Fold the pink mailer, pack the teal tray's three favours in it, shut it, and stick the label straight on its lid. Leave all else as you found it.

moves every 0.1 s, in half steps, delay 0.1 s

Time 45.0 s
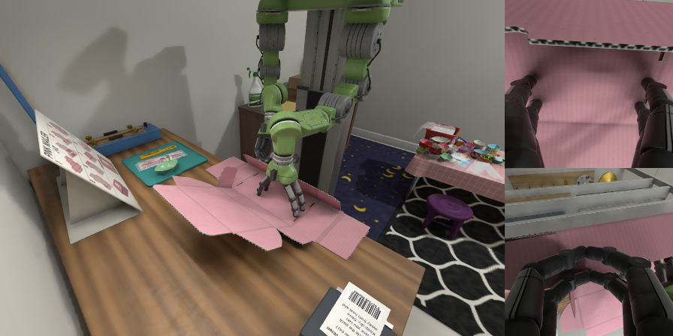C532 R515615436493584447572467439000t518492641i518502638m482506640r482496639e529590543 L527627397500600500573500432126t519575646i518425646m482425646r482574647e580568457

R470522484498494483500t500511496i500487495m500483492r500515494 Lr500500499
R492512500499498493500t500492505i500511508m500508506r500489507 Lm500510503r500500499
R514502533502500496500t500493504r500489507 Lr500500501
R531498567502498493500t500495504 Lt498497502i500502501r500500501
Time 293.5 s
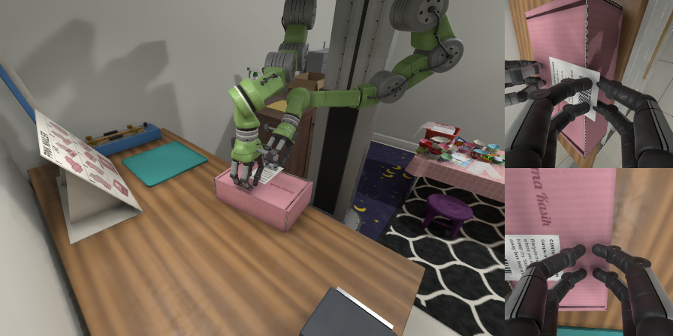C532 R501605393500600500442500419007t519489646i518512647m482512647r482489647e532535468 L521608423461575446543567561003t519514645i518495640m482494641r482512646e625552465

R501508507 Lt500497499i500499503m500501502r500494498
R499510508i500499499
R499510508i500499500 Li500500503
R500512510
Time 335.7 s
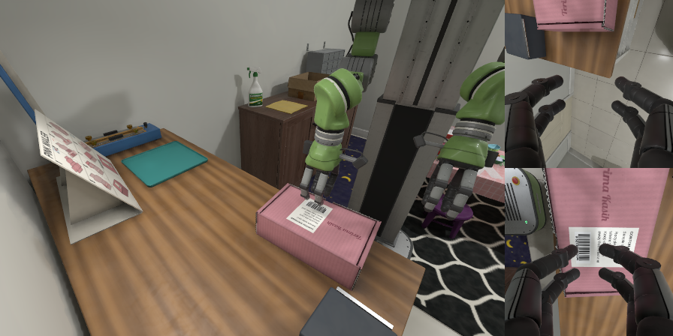C532 R546597368498600498439497421026t518479647i518521646m482521646r482479647e586537442 L605587346473590465555544571065t518541646i518459647m482459647r482541647e681549420

hold
R488478517t500497500i500503500m500503500r500497500e476478473 Lt500503500i500497500m500497500r500503500e474492477
R472458529
R461456541t500492500i500508500m500508500r500492500 Lt500506500i500494500m500494500r500506500
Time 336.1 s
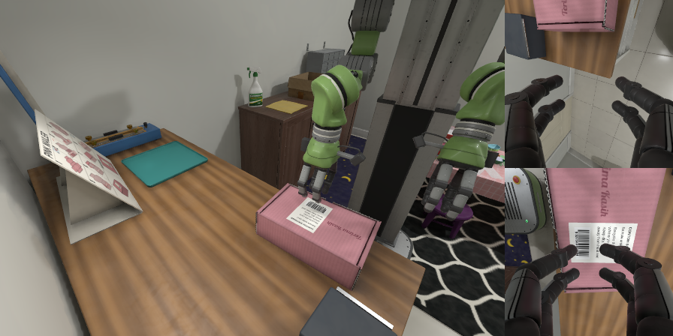C532 R543592370498600497439497421030t518477647i518523646m482523646r482477647e585534444 L605587346473590465555544571069t518543646i518457647m482457647r482543647e682548421

R454468551t500498500i500503500m500502500r500497500 Lt500502500i500498500m500498500r500502500
R443476557t500494500i500507500m500506500r500493500 Lt500507500i500493500m500493500r500507500
R436486565t500498500i500503500m500503500r500497500 Lt500502500i500497500m500497500r500503500
R434490569t500492500i500508500m500508500r500492500 Lt500507500i500493500m500493500r500507500
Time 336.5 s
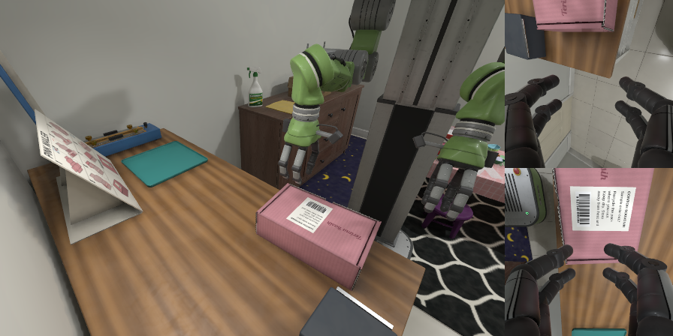C532 R533586380499600497439497421041t518471647i518529647m482528646r482472647e582532447 L605587346473590465555544571079t518548647i518453647m482453647r482547647e682548421

R434490569t500498500i500502500m500502500r500498500 Lt500502500i500498500m500498500r500502500
R434488569t500494500i500506500m500507500r500493500 Lt500507500i500493500m500493500r500507500
R437490569t500498500i500502500m500503500r500497500 L504502505t500501500i500498500m500498500r500502500
R436490568t500492500i500508500m500508500r500492500 Lt500506500i500493500m500493500r500507500
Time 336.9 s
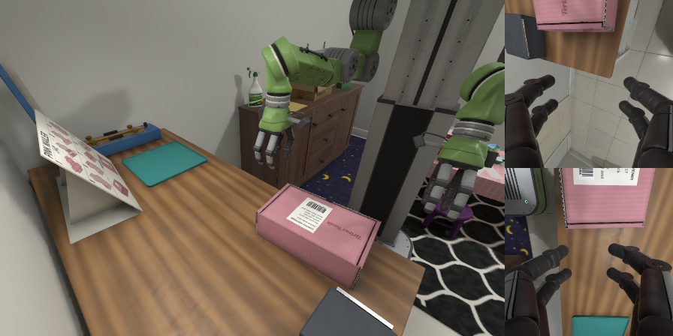C532 R518584394499600497439497421052t518466647i518534647m482534646r482466647e577531453 L605587346473590465555544571090t518553647i518447647m482447647r482553647e682548421

R441490564t500489500i500512500m500511500r500489500 Lt500507500i500493500m500493500r500507500
R465494543t500484500i500516500m500516500r500484500
R491500517t500483500i500518500m500518500r500482500
Rt500485500i500516500m500516500r500484499
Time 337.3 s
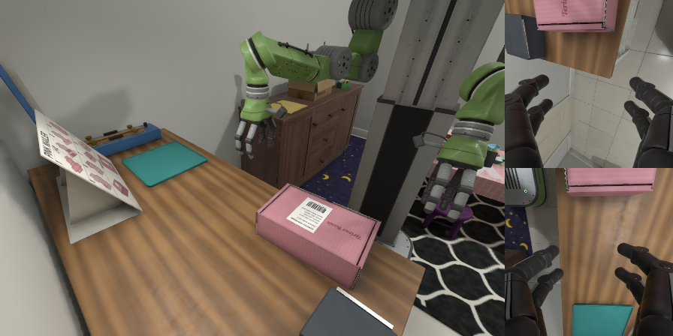C532 R507582404499600497439497421080t518452647i518547647m482547647r482453647e572530457 L604587346473590465555544571104t518560647i518440647m482440647r482560647e682548421

hold
hold
Rr500498500
Rm500501500
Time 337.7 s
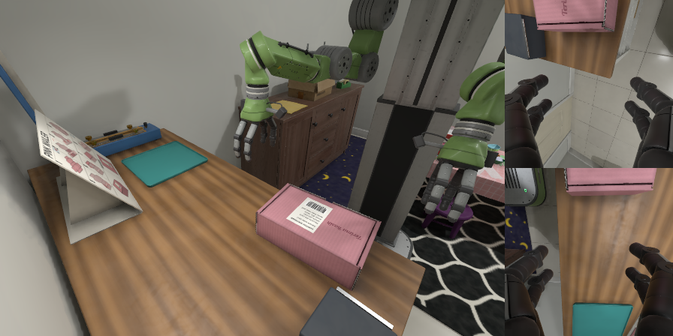C532 R507582404499600498439497421104t518440647i518560647m482560647r482440646e572530457 L605587346473590465555544571104t518561647i518440647m482440647r482560647e682548421

R507502502
hold
hold
hold
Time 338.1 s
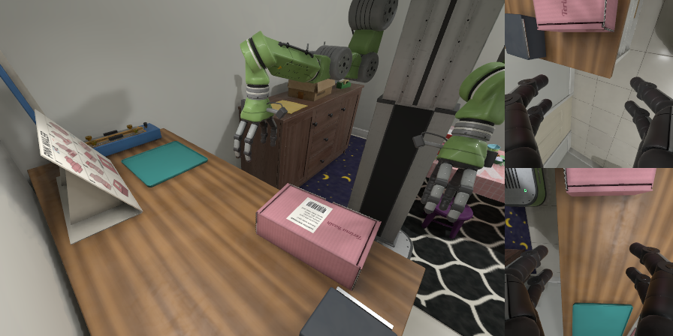C532 R507582404499600498439497421105t518440647i518560647m482561647r482439647e572530457 L604587346473590465555544571104t518561647i518440647m482440647r482560647e682548421

hold
hold
hold
hold
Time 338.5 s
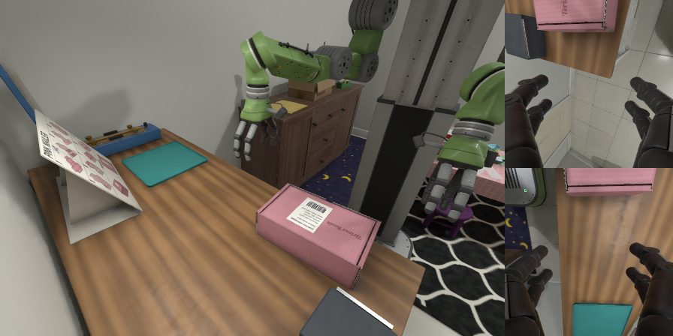C532 R507582404499600498439497421105t518440647i518560647m482561647r482439647e572530457 L604587346473590465555544571104t518561647i518440647m482440647r482560647e682548421

hold
hold
hold
hold
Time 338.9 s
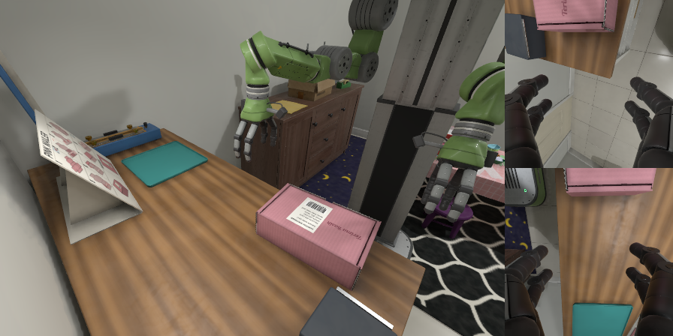C532 R507582404499600498439497421105t518440647i518560647m482561647r482439647e572530457 L604587346473590465555544571104t518561647i518440647m482440647r482560647e682548421

done
